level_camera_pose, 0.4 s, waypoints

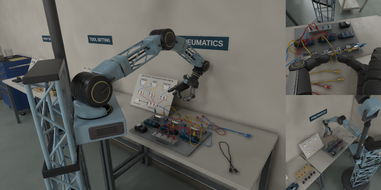R 240 592 1384, -55 78 -31, -53 -4 84, 21, tips 0 -23 158, 30 122 159, 0 21 160, -30 124 157. Camera 795, -2 37 93, 100 6 0
R560648596445578469447496584021t500500500i500500500m500500500r500500500

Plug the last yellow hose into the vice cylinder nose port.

R570651601438579500490493599020i500503496m500500501
